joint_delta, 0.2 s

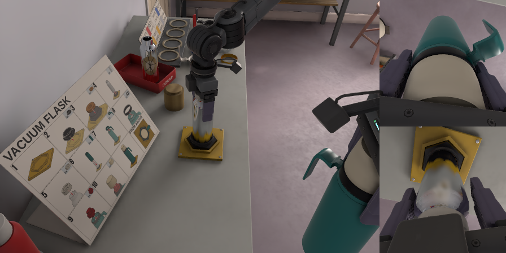R joints -18 -5 8 98 9 -79 16, 308 -287 149, 1 0 -100, -55 -83 0, 73. L joints 28 3 -25 86 34 -115 111, 545 149 394, 0 0 -100, -85 -53 0, 79. Torso joints 743. Base. Camera 883 125 738, -57 -45 -68, -62 78 0

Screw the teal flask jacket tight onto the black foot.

R499499501502500499500505 L501500500501500499500492 B500500500
